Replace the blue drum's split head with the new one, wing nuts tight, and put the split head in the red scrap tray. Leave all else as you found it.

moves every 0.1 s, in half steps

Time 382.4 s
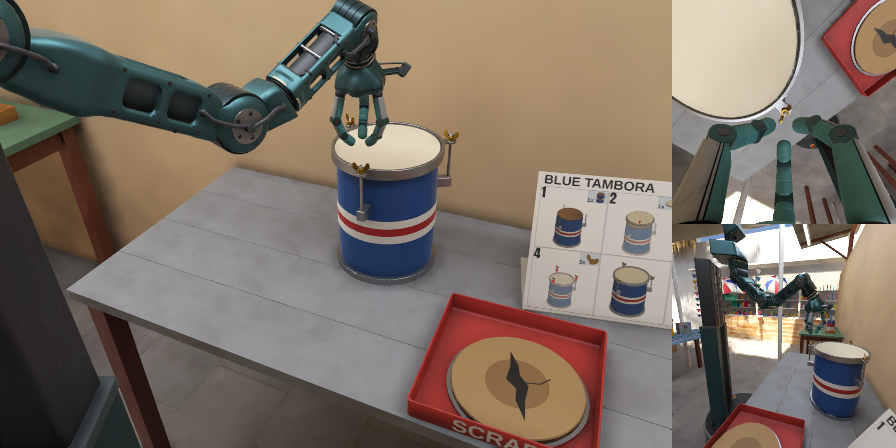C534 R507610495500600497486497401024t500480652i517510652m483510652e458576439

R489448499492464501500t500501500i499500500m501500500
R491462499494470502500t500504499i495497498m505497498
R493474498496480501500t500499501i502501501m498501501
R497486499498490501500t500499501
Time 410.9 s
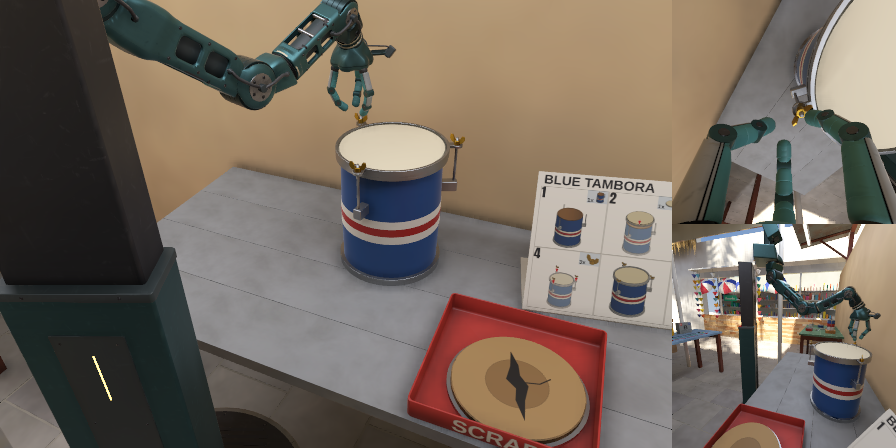C534 R505620562500600500464500407043t500479653i541524657m483510652e454584501

R500500494i496497500
Ri474485497
R496502508i471483496
R496500506i480488496
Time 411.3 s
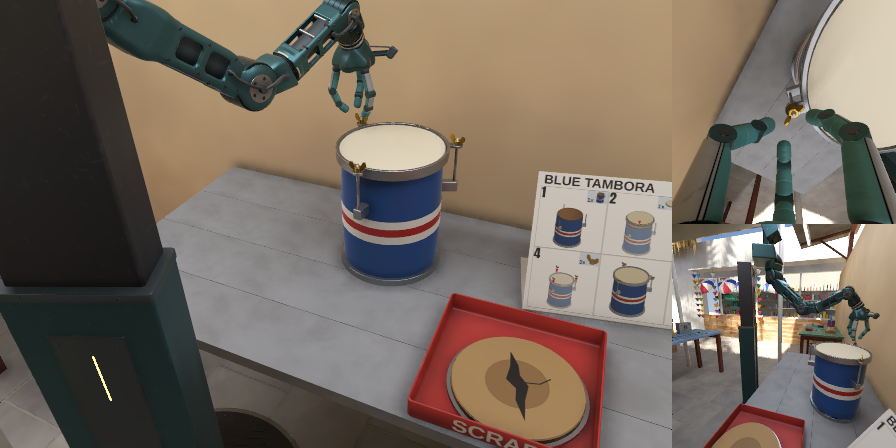C534 R505621561500600500463500407034t500479653i529517655m482510652e454584501

R498498501
hold
Ri498499499
R504500499
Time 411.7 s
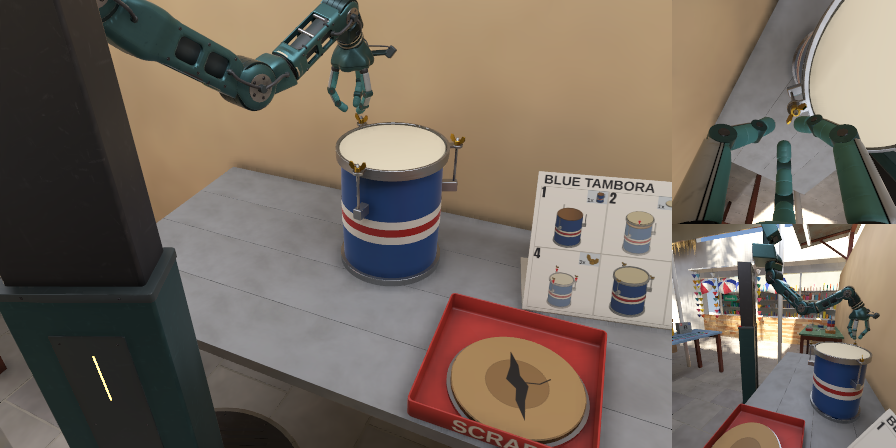C534 R505620561500600500464500407026t500479653i519511653m482510652e454584501

hold
R500500500
R501496497
R510488492
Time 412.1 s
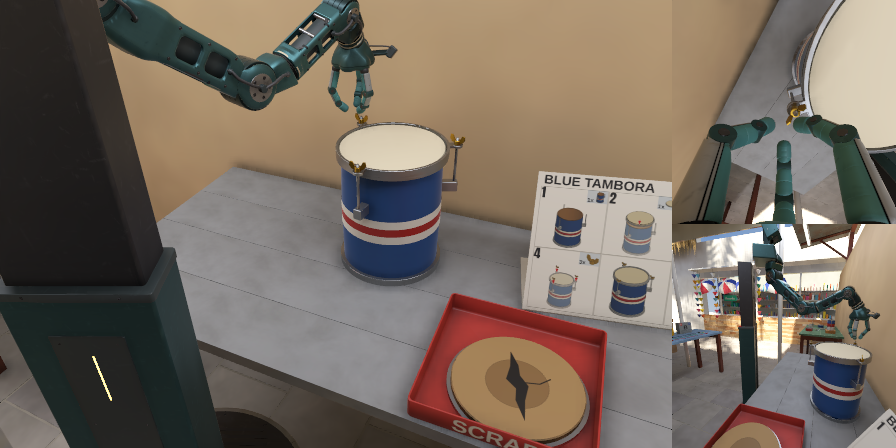C534 R505620561500600500464500407026t500479653i519511652m482510652e454584501

R515478482t500496500i503502500m496502500
R507466466
R490460450t500496500i503502500
R466464442t500493500i507504500m493504500
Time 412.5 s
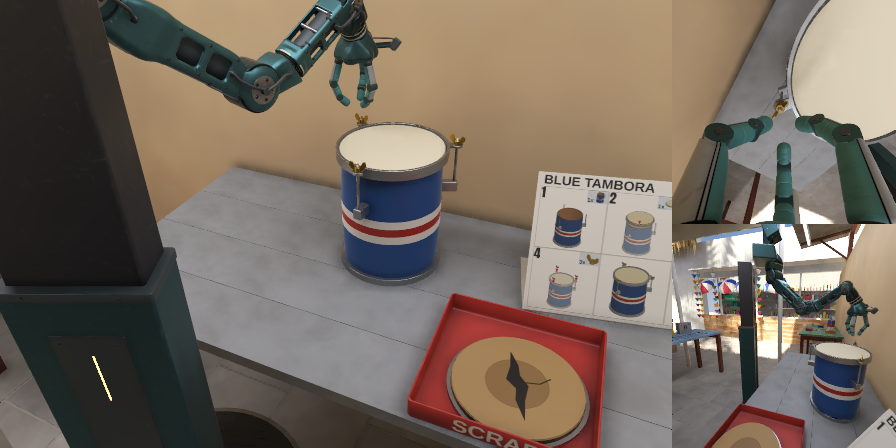C534 R506614554500600501464501407033t500475653i521512652m479512652e455585498

R448468440t500496500i503502500m497502500
R442468440t500492500i507504500m493504500
R444470442t500497500i503502500m497502500
R451474448t500493500i507504500m493504500
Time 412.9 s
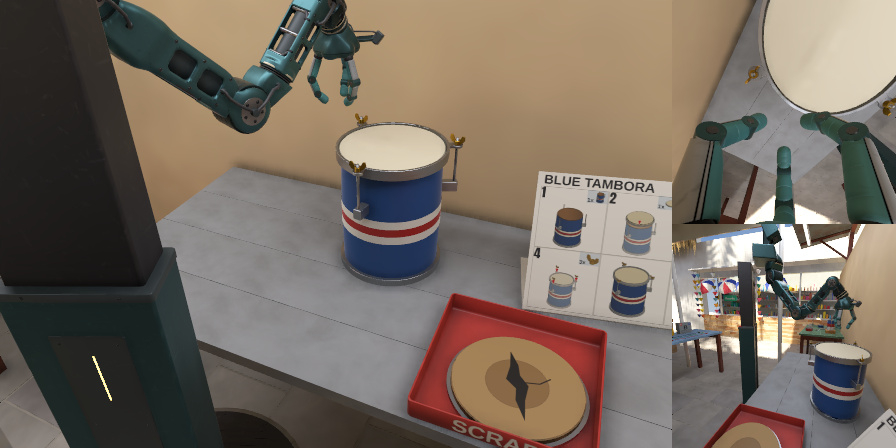C534 R495607541501600501464501407048t500467653i528516652m472516652e451593492

R458478456t500497500i503502500m497502500
R469484467t500493500i507504500m493504500
R482488479t500490500i509505500m491505500
R490494491
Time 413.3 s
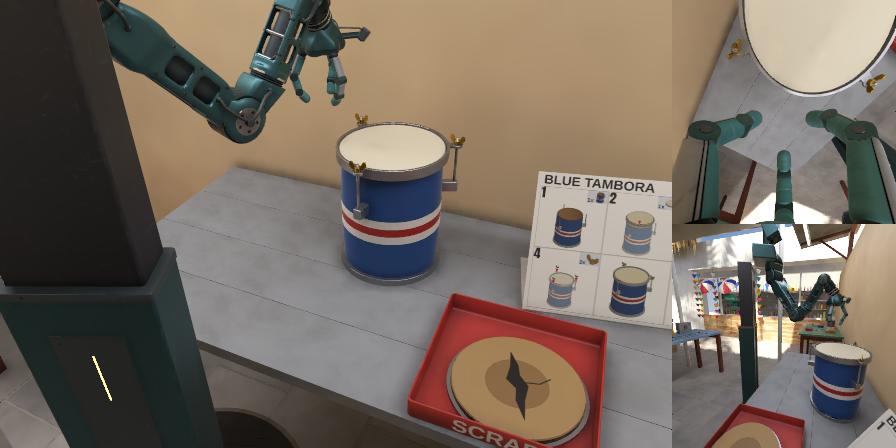C534 R488603534500600501463501407063t500460653i534520652m466520652e449596490

hold
hold
hold
hold
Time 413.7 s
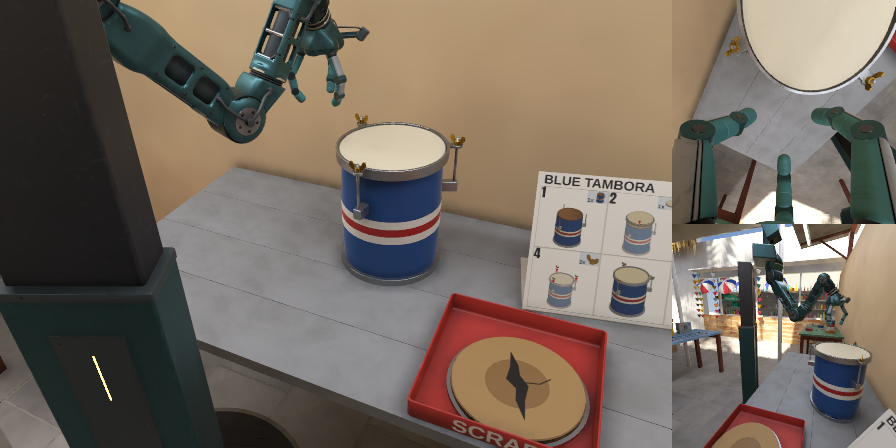C534 R488603534500600500463500407074t500455653i539523652m461523652e449596490

hold
hold
hold
hold
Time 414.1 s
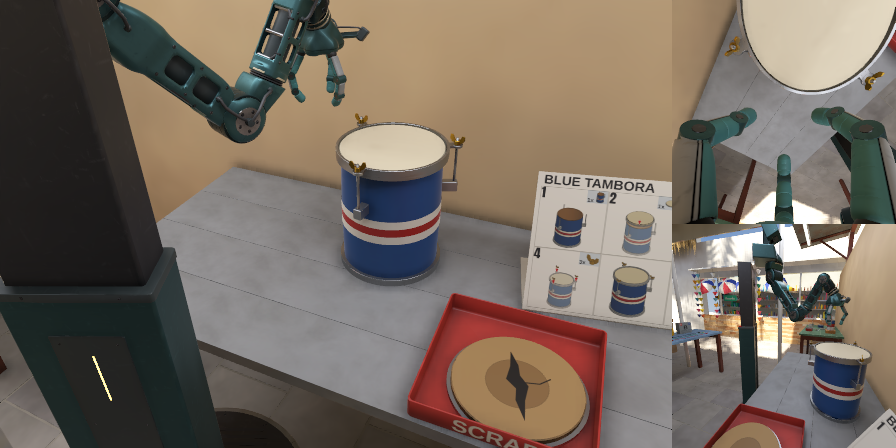C534 R488603534500600500464500407074t500455653i539523652m461523652e449595490

hold
hold
hold
hold
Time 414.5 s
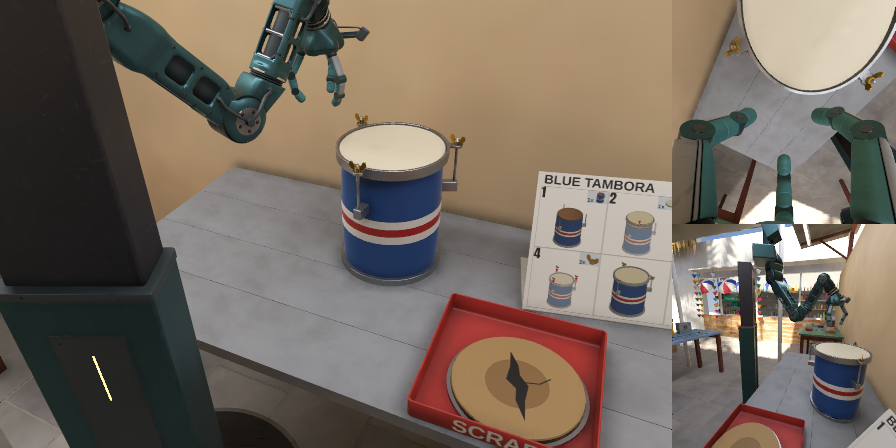C534 R488603534500600500464500407074t500455653i539523652m461523652e449595490

done
